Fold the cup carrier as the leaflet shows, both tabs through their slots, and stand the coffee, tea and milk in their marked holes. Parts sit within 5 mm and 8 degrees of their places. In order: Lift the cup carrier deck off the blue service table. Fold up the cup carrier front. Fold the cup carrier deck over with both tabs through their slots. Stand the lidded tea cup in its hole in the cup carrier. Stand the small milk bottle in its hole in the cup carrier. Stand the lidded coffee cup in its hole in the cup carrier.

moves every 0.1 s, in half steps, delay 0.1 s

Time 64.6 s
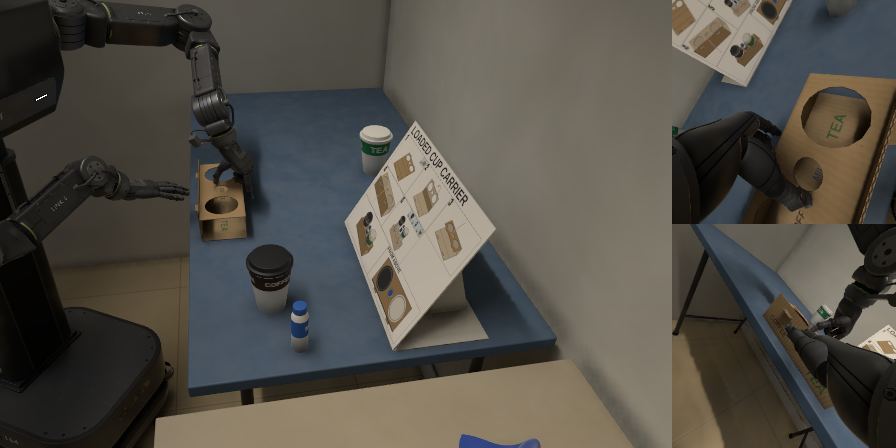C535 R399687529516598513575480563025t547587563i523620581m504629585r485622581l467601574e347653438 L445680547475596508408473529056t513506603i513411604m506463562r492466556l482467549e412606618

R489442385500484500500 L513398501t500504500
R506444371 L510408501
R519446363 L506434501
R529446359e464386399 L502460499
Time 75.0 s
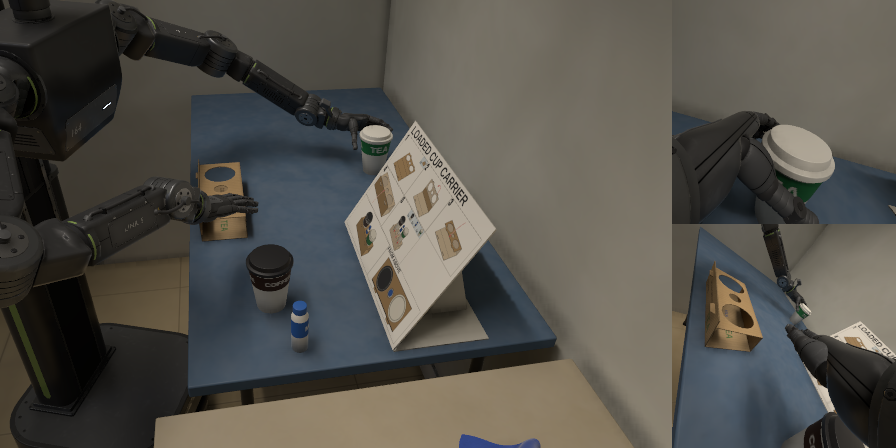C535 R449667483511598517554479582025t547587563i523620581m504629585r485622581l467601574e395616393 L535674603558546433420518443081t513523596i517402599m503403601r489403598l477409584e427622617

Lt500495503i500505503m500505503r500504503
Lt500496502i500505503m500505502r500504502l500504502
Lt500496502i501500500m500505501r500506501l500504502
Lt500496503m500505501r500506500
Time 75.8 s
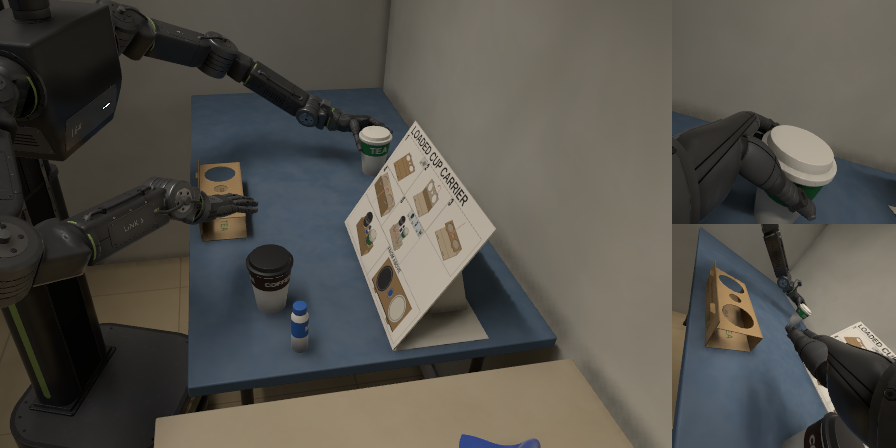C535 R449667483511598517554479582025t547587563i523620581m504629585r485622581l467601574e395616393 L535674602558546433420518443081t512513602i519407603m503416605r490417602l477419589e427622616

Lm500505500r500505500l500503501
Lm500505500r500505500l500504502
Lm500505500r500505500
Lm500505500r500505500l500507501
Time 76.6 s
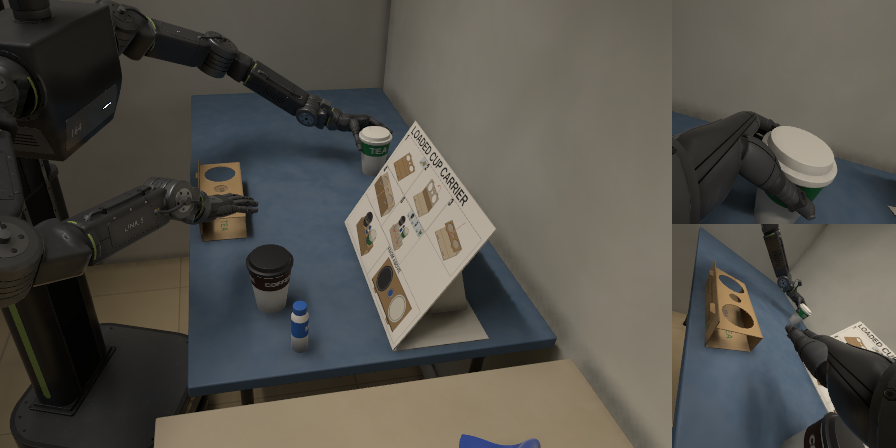C535 R449667483511598517554480582025t547587563i523620581m504629585r485622581l467601574e395616393 L535673602558546433420518443081t511512603i518410604m503423605r490422602l477423591e426621618

L462424504499496498500t505458502i499521504m501511499l500499500e438482551
L450412504499494498500e425486554
L441402501499496496500t506459502e428458557
L425392499499496496500
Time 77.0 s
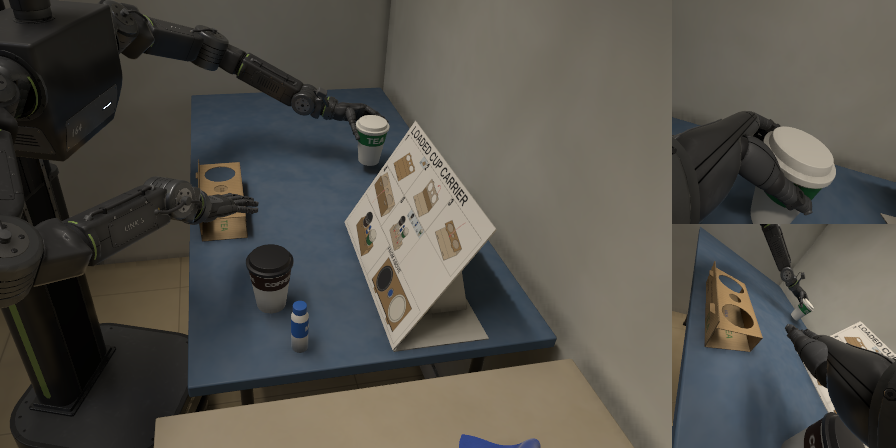C535 R449667483511598517554480582025t547587563i523620581m504629585r485622581l467601574e394616393 L532664604560545434422518441079t510509603i518413605m503423605r490422602l477420590e419620624

L407392501499494496500i499517503m501513498
L387408507498488497500
L372430513496486498500
L360454516496484498500
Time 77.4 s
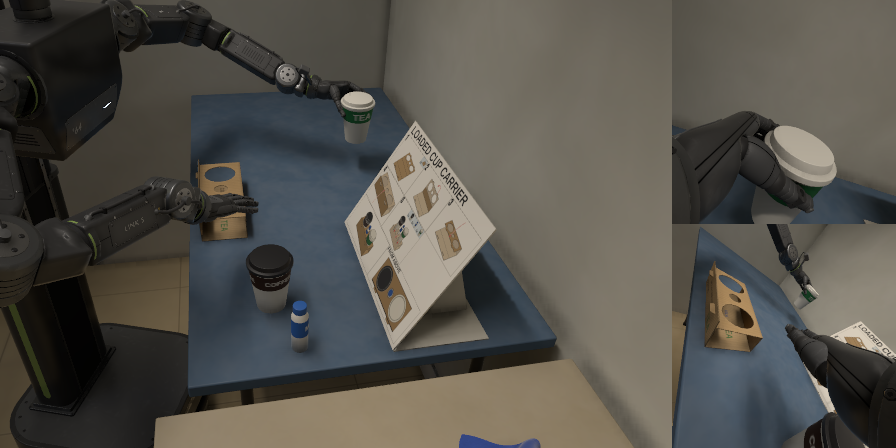C535 R449667483511598517554480582025t547587563i523620581m504629585r485622581l467601574e395616393 L517647605564544437425520437078t512509604i518413605m503423605r490422602l477421590e404600636

L351470517496484498500
L345478516497484495500
L347480515497484495500
L356478514496484493500
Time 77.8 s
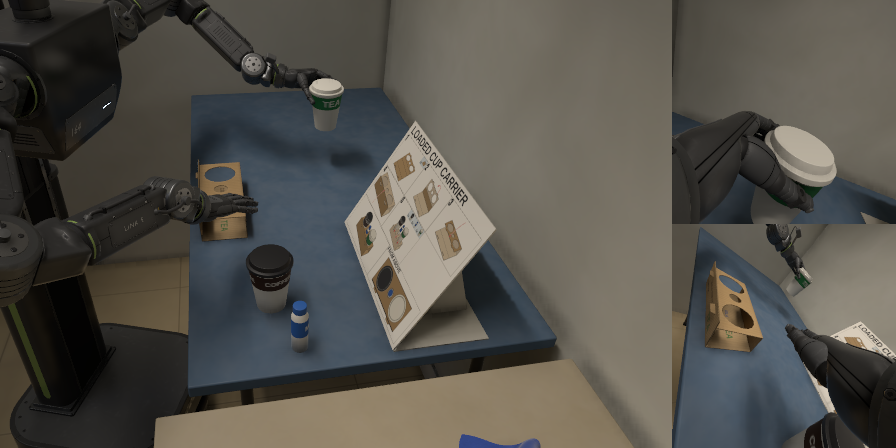C535 R449667483511598517554480582025t547587563i523620581m504629585r485622581l467601574e395616393 L494642608571542443432520430078t512509604i518413605m503423605r490422602l477421590e391583639

L372478513497486495500e441428491
L398480510497490495500e453444490
L428484507498494497500t503461501i499517503m500513499
L457488504
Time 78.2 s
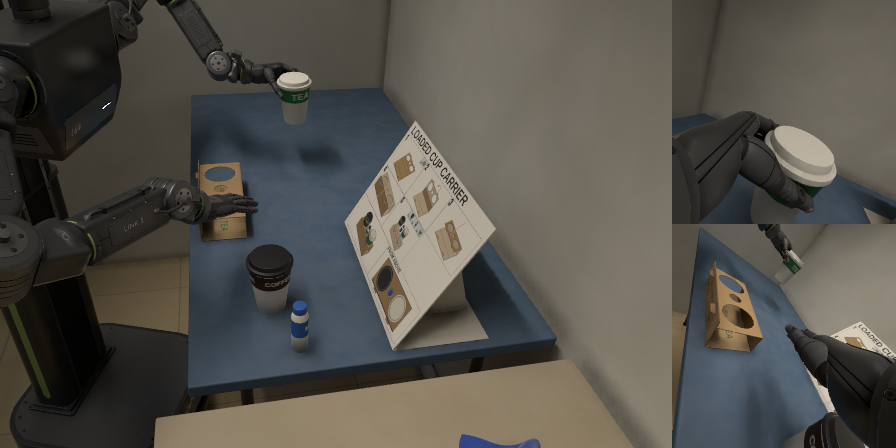C535 R449667483511598517554480582025t547587563i523620581m504629585r485622581l467601574e395616393 L477639610575540448437521425078t512509604i518413605m503423605r490422602l477421590e385574638

hold
hold
hold
hold
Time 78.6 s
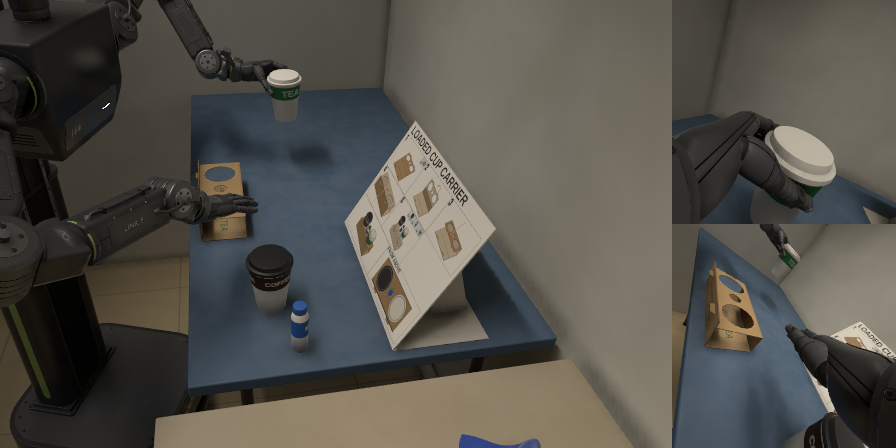C535 R449667483511598517554480582025t547587563i523620581m504629585r485622581l467601574e395616393 L472638611576539448438521424078t512509604i517413605m502423605r490422602l477421590e382571637

hold
hold
B499497500
B498488500
L495496496t502462501i501516503 B496477500
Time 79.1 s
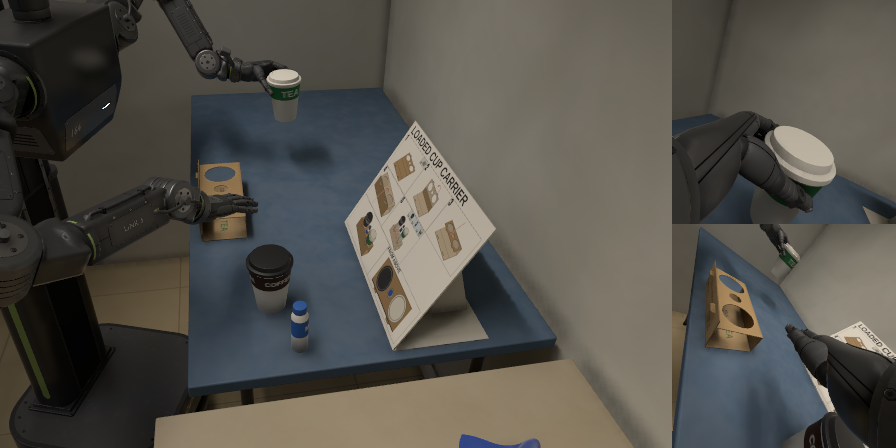C535 R449667483511598517554480582025t547587563i523620581m504629585r485622581l467601574e394616393 L472638611576539448438521424078t512508604i517413605m502423605r490422602l477421590e382571637

B494466500
B492457500
B491449501
B490442501
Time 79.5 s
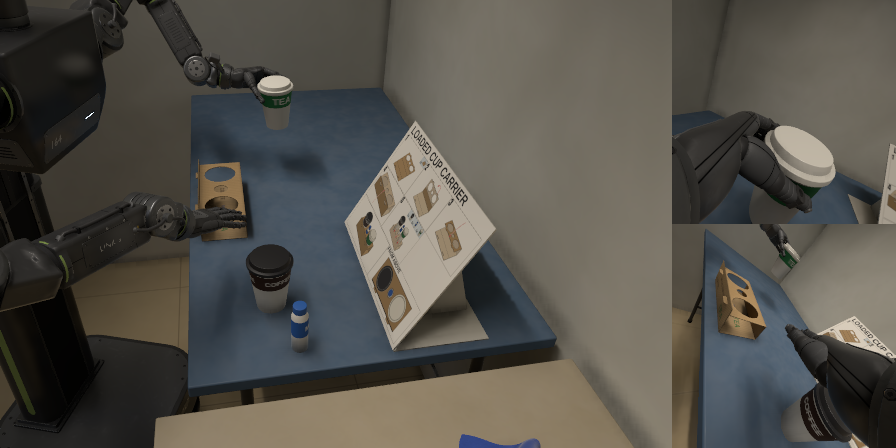C535 R442667465511598517553480582025t547587563i523620581m504629585r485622581l467601574e388616375 L465638593576539448438521424078t511508604i518413605m503422605r490422602l477421590e376571619

B489437500
B488434500
B488432500
Lt505463502 B488432501
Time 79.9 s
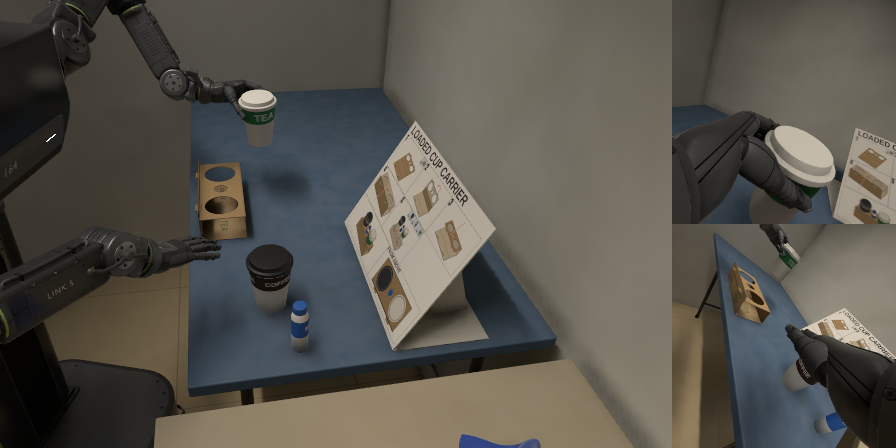C535 R433667439511598517553480582025t547587563i523620581m504629585r485622581l467601574e379616348 L456638567576539448438521424078t510508604i518413605m503422605r490422602l477421590e366571593

B489435501
B490439500
B490445500
B491453500
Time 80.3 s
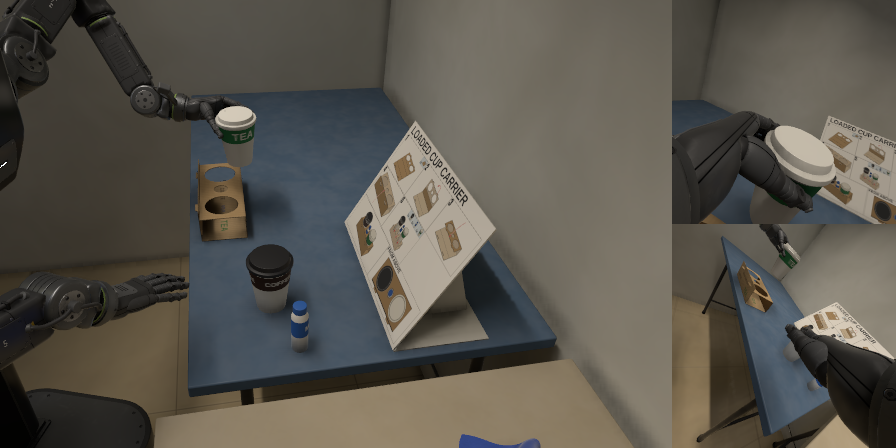C535 R424667414511598517553479582025t547587563i523620581m504629585r485622581l467601574e371616324 L447638542576539449438521424078t512508604i518413605m503422605r490422602l477421590e358571568

B493462501
B495472500
B497483500
B499493500
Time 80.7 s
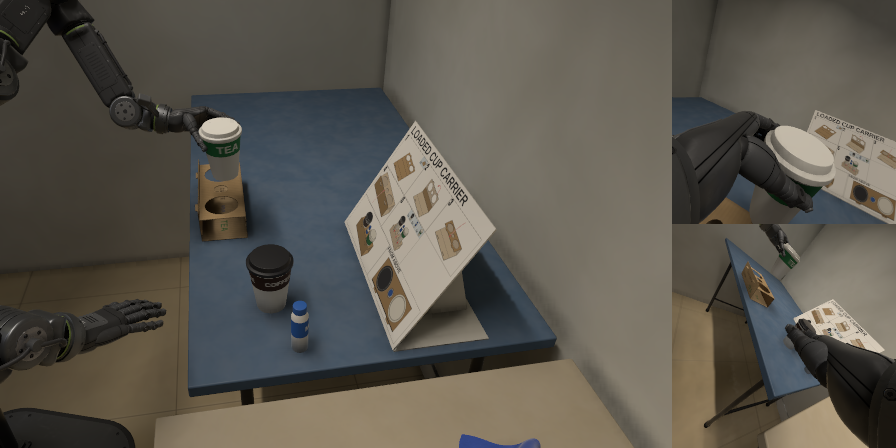C535 R420667402511598518553479582025t547587563i523620581m504629585r485622581l467601574e367616313 L443638530577539449438521424078t512508604i518413605m503422605r490422602l477421590e354571557

hold
hold
hold
Li499515504m500514500
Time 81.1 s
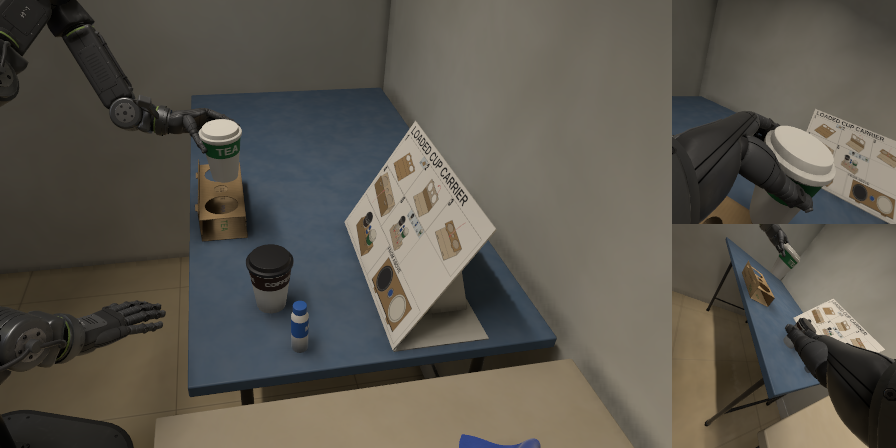C535 R420667402511598517553480582025t547587563i523620581m504629585r485622581l467601574e366616311 L443638530576539449438521424078t512508604i518413605m503422605r490422602l477421590e353571555

hold
hold
hold
L497500499
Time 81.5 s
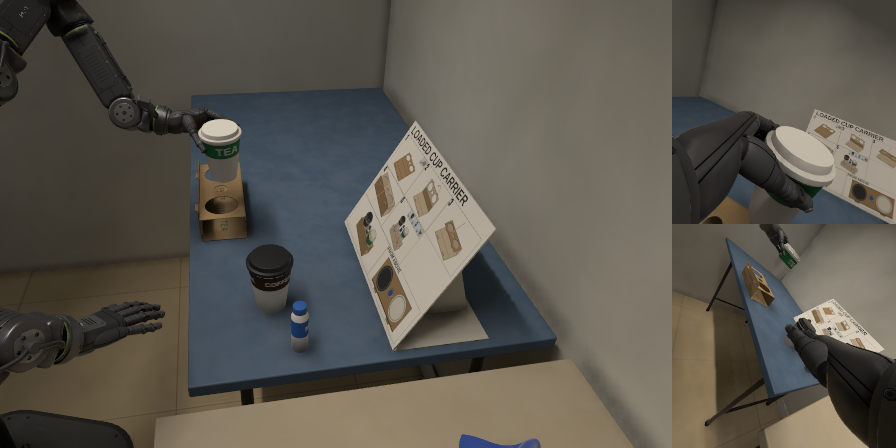C535 R420667402511598517553479582025t547587563i523620581m504629585r485622581l467601574e366616311 L443638530576539449438521424079t512508604i517411604m502423606r490422602l477421590e353571555

L494512499
L492526498
L487548499
L484564501
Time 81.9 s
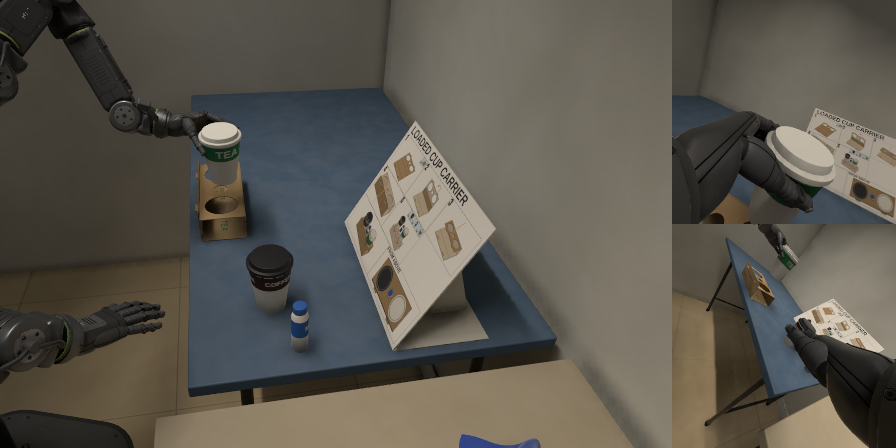C535 R420667402511598517553479582025t547587563i523620581m504629585r485622581l467601574e366616311 L442641530577539449438521424079t512508604i517411604m502423606r490422602l477421590e354572556

L483566499
L486558500
L489536498t503464502
hold
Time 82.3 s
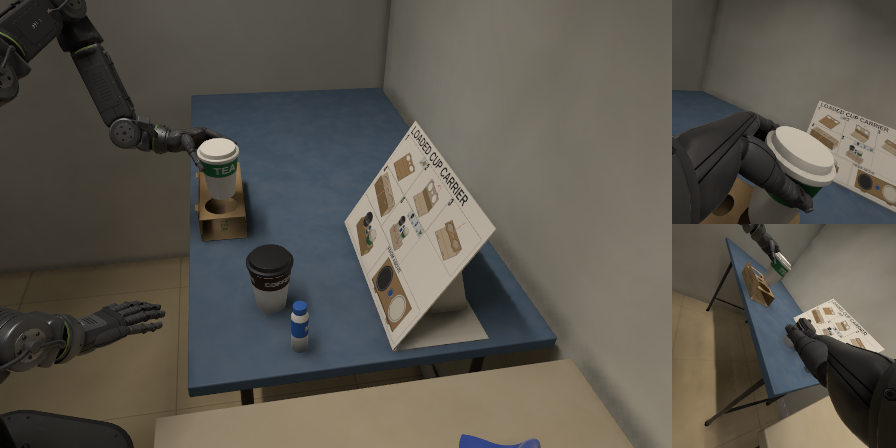C535 R420667402511598517553480582025t547587563i523620581m504629585r485622581l467601574e366616311 L440651530577539449438521424079t512508604i517411604m502423606r490422602l477421590e358579557

hold
hold
hold
L497504499497500499500
L494514499493502497500
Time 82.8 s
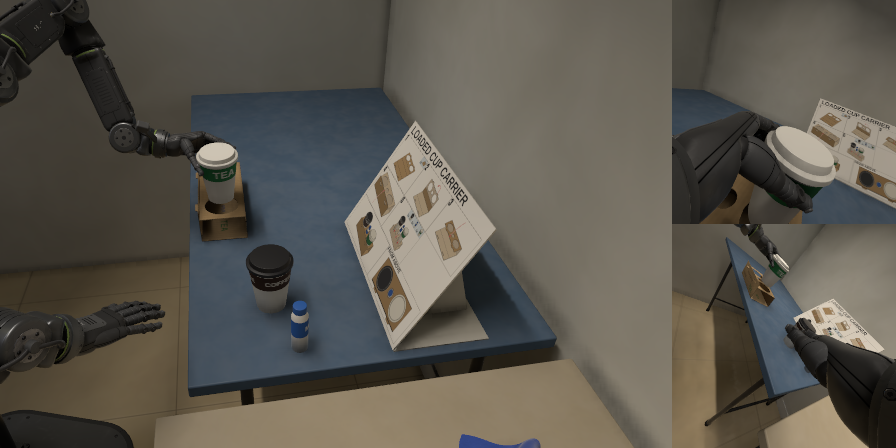C535 R420667402511598517553480582025t547587563i523620581m504629585r485622581l467601574e366616311 L440652530577539449438521424079t511509604i517412604m502423606r490422602l477421590e359581557

L494528499489502498500
L494544499489502498500
L496556501
L497564499496500501500
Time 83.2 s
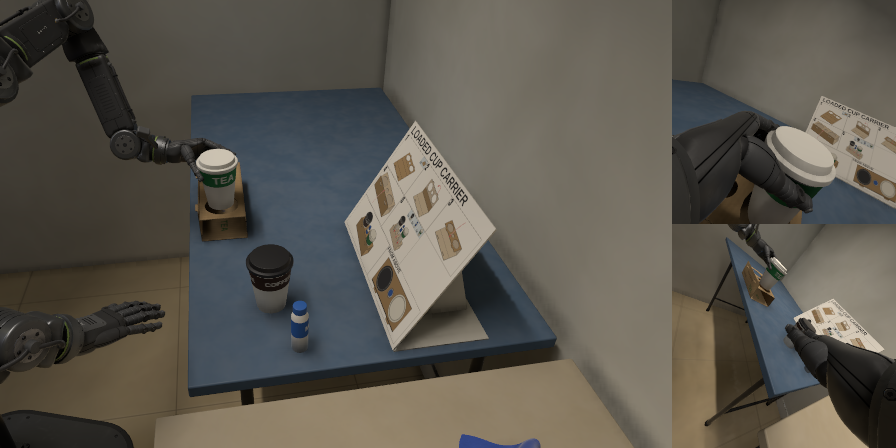C535 R420667402511598517553480582025t547587563i523620581m504629585r485622581l467601574e366616311 L439659530576535446438517424079t511508604i517411604m502423606r490422602l477421590e361586558

L497564499
L497560499
L498550497
L498540497
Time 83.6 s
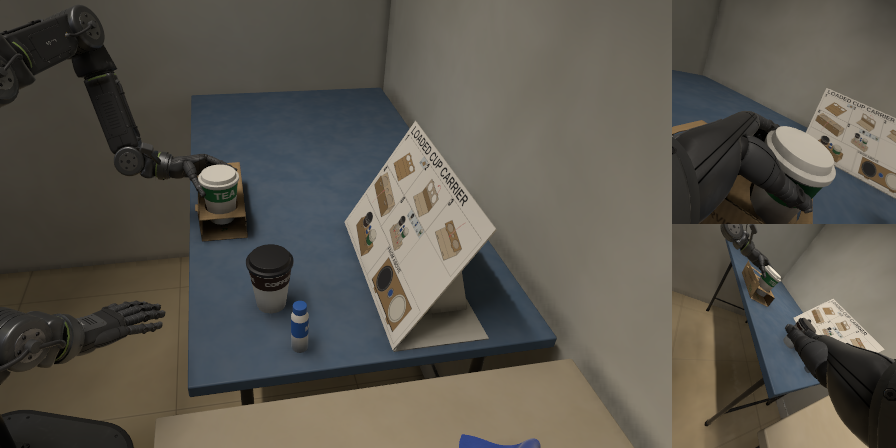C535 R420667402511598517553480582025t547587563i523620581m504629585r485622581l467601574e366616311 L439668530576535445438516424079t511508604i517412604m502423606r490422602l477421590e364593557

L498528497
L497518499
hold
hold
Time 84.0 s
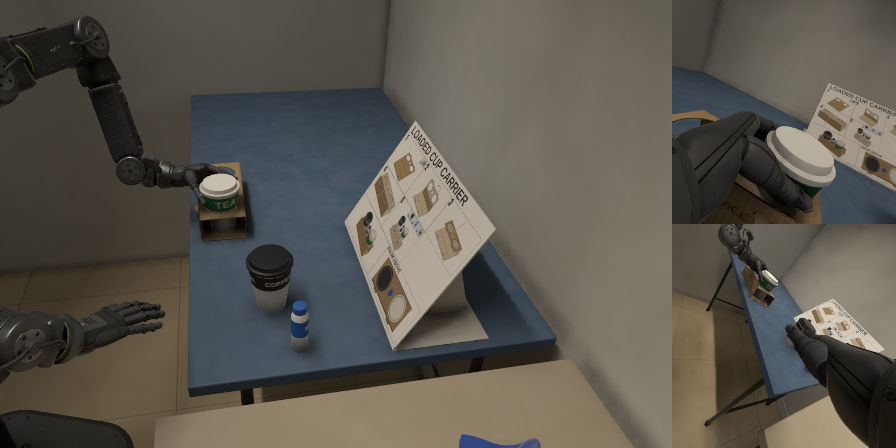C535 R420667402511598517553480582025t547587563i523620581m504629585r485622581l467601574e366616311 L439673530576535445438516423079t511508604i517412604m502423606r490422602l477421590e366598557

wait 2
L499500498t501482503i500508502m500507500
Lt499500500i499500500m499500500
Lt500501499i500499499m500499500r500499500l500499500
Lt500501499i500498499m500499500r500498500l500498499
Lt500501499i500498499m500498500r500497500l500498499
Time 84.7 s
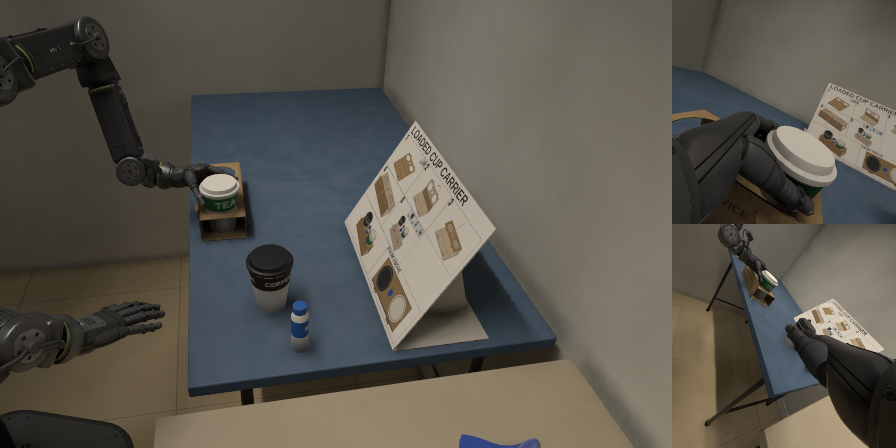C535 R420667402511598517553480582025t547587563i523620581m504629585r485622581l467601574e366616311 L439673530576535446438516423081t512511603i518410604m502422606r490421602l477420590e367598557

Lt500502499i500495497m500497500r500496500l500497499
Lt500508495i500489493m500487498r500490499l499489494
Lt502514492i500484488m501482494r500482494l499481487
Lt500510494i500490491
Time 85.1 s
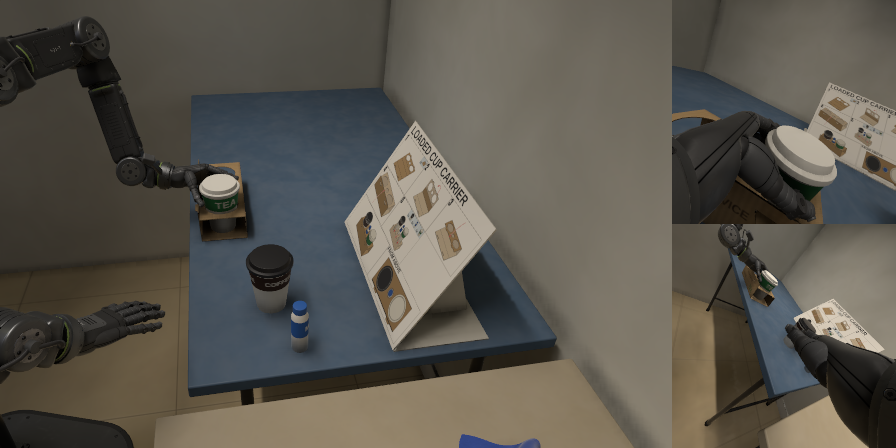C535 R420667402511598517553479582025t547587563i523620581m504629585r485622581l467601574e366616311 L439673530576535446438516423081t512517600i517404601m502413605r489413602l476413586e367598557

Lt500504497i500496495m501489493r500489495
Lt500499500i500501501r500494497
hold
L497498499
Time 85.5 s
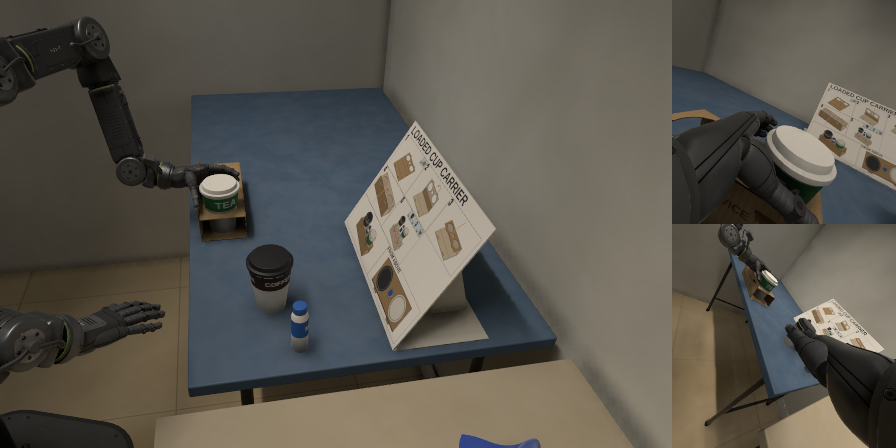C535 R420667402511598517553479582025t547587563i523620581m504629585r485622581l467601574e366616311 L439673530576535446438516423081t513524595i517397595m503399598r489398595l476401577e367598557

L496496501m500499500
L490492507
L481486515
L472474526
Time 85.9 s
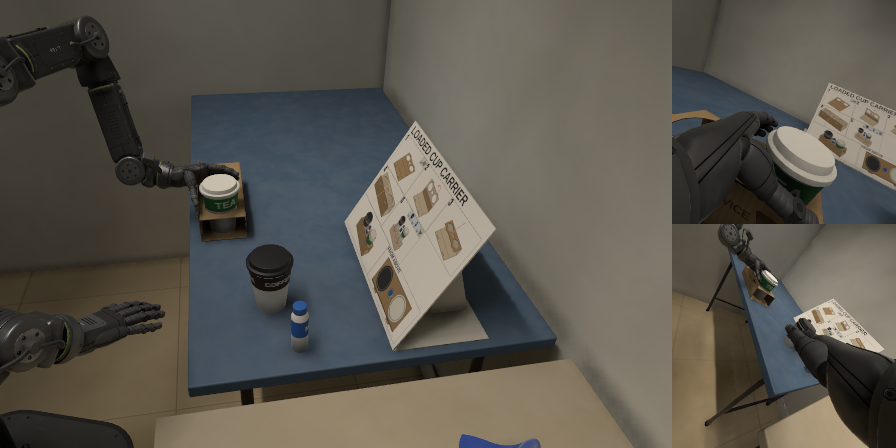C535 R420667402511598517553480582025t547587563i523620581m504629585r485622581l467601574e366616311 L439672531576535445438516423081t513523596i517398596m503397597r489397595l476401577e366598557

L464456533
L460432538
L461408535
L465390530
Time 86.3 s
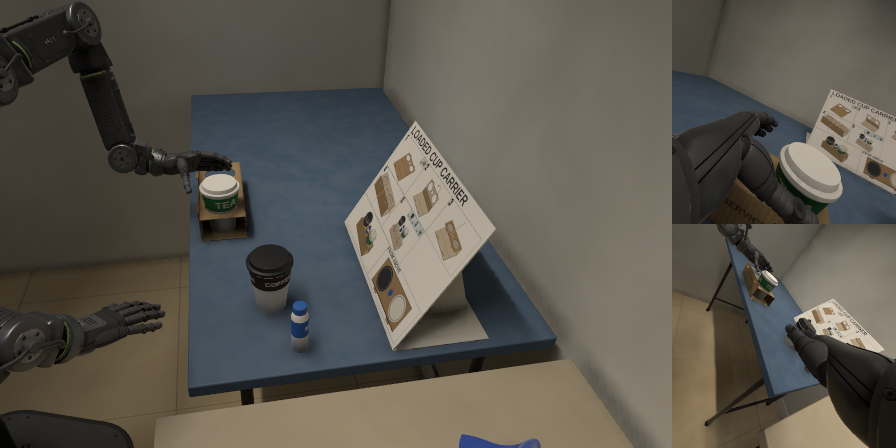C535 R420667402511598517553480582025t547587563i523620581m504629585r485622581l467601574e366616311 L434665536576535446438516423081t513523596i517398596m503397597r489397595l476401577e363590558

L474380522
L483386514
L490406507
L494434502e468448485
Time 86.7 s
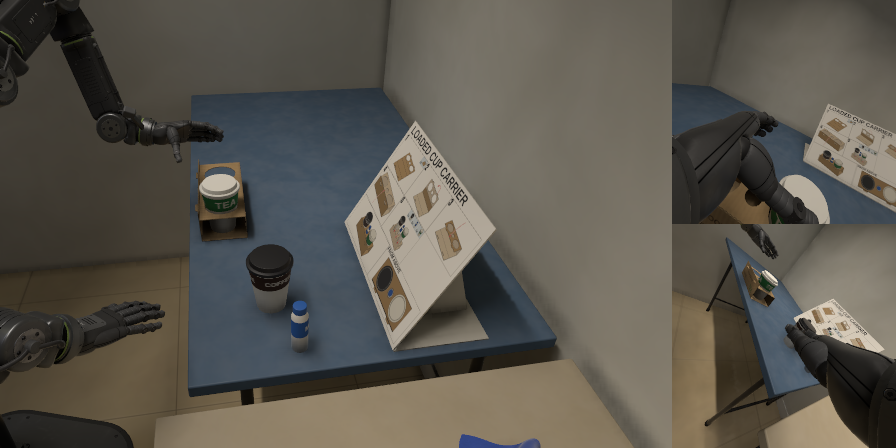C535 R420667402511598517553479582025t547587563i523620581m504629585r485622581l467601574e366616311 L430648540576535446438516423081t513523596i517398596m503397597r489397595l476401577e356573556

hold
hold
hold
hold
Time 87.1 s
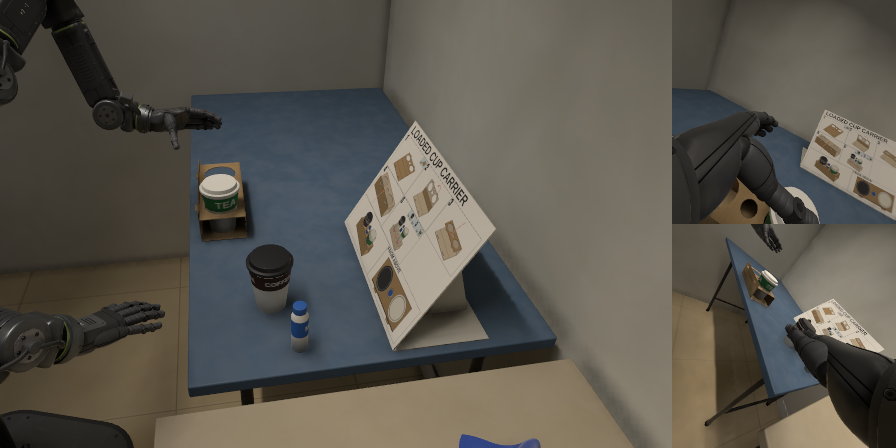C535 R420667402511598517553479582025t547587563i523620581m504629585r485622581l467601574e366616311 L430642540576535446438516423081t513523596i517398596m503397597r489397595l476401577e352566554

hold
L501500494500502500500
L509506477498508501500
L525520447495522503500e507532510
L545538405494538506500e518558517
L566550360498556508500e530586521
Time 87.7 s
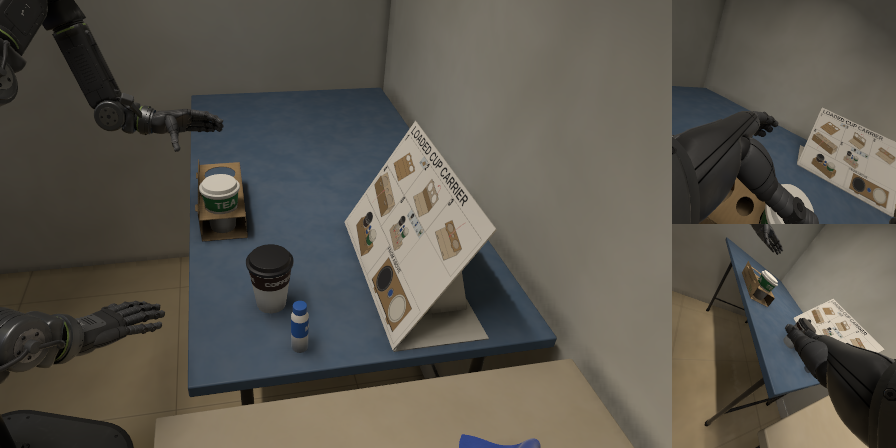C535 R420667402511598517553479582025t547587563i523620581m504629585r485622581l467601574e366616311 L431643537574535442435515426081t513523596i517398596m503397597r489397595l476401577e353568555

L581552317506574508500e547606520
L591546279516588506500e568624512
L597534256532596501500
L604514247549598491500
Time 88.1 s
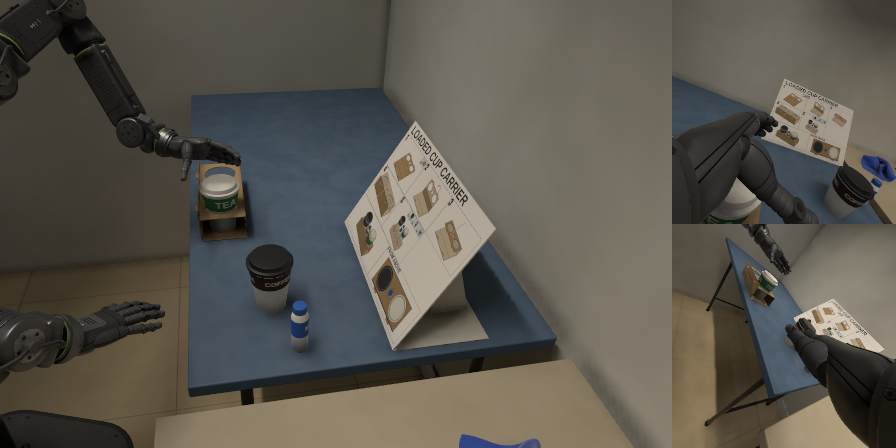C535 R420667402511598517553480582025t547587563i523620581m504629585r485622581l467601574e366616311 L442651511548538421413512453081t513523596i517398596m503397597r489397595l476401577e359583558

L611490251565590479500e643626458
L621462269579578467500e659606433
L631430291586560455500e670580409
L637396316588540449500e671552392
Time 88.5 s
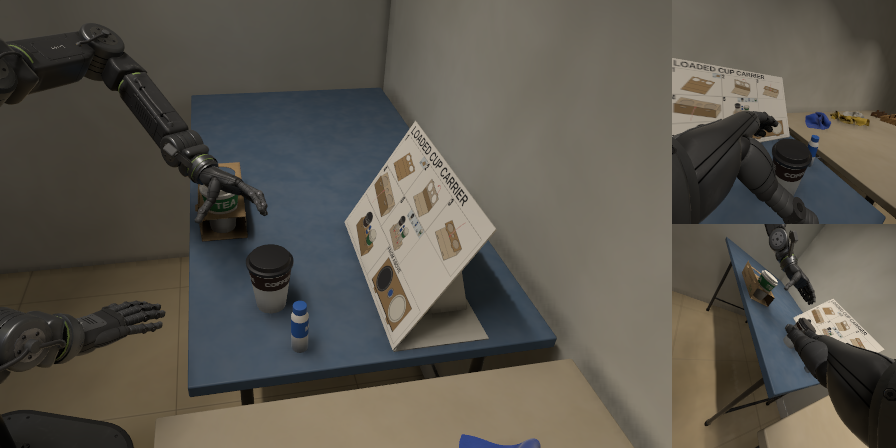C535 R420667402511598517553480582025t547587563i523620581m504629585r485622581l467601574e366616311 L459653468508564423405527512081t513523596i517398596m503397597r489397595l476401577e385607549

L637364345584520442500e660522382
L625342370574502441500e643498379
L602332394562490445500e621482382
L576340416548484454500e596472396
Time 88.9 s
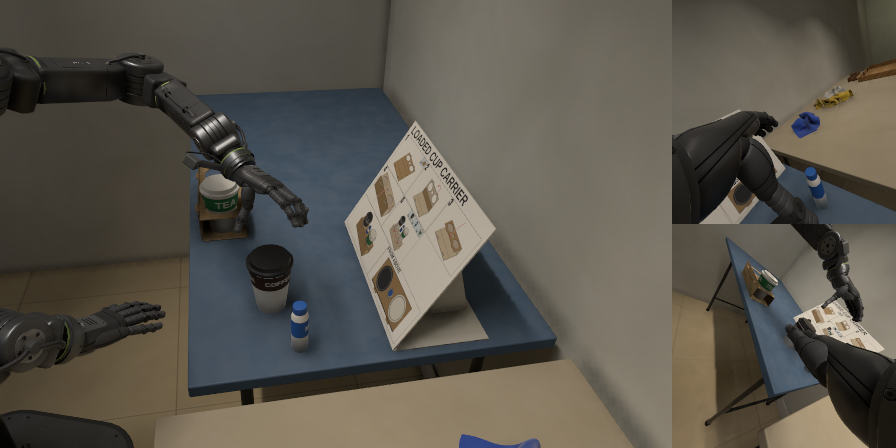C535 R420667402511598517553480582025t547587563i523620581m504629585r485622581l467601574e366616311 L478638446518585451417540539081t513523596i517398596m503397597r489397595l476401577e404610536

L553364439535482462500e573472411
L531400460523486473500e547480437
L516438477512490482500
hold
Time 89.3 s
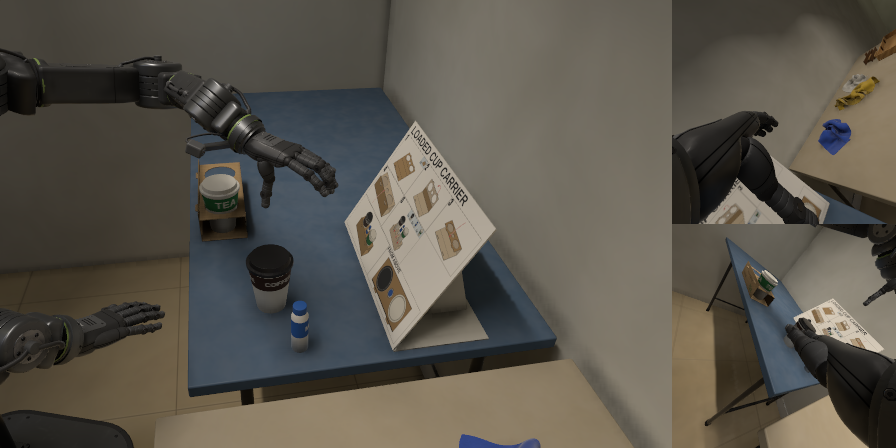C535 R420667401511598517553479582025t547587563i523620581m504629585r485622581l467601574e366616311 L489616435540587473423548542081t513523596i517398596m503397597r489397595l476401577e416606521

hold
hold
hold
hold
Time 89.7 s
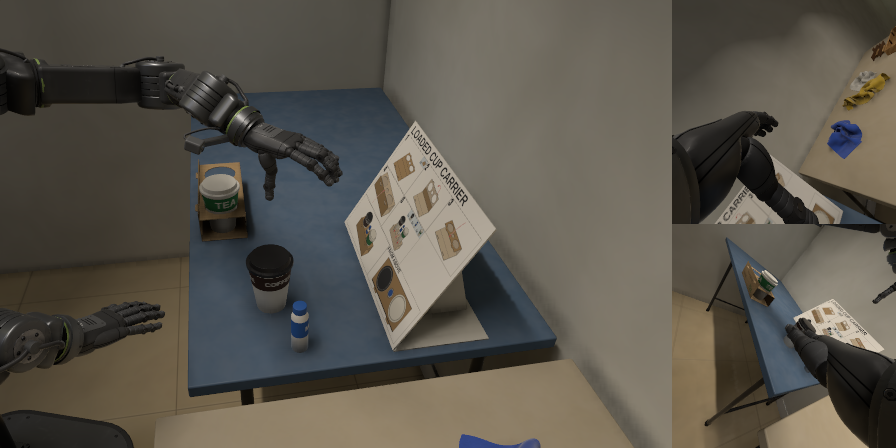C535 R420667402511598517553479582025t547587563i523620581m504629585r485622581l467601574e366616311 L490612434544586476424550542081t513523596i517398596m503397597r489397595l476401577e418605519

hold
hold
L497498502
hold
L498498504
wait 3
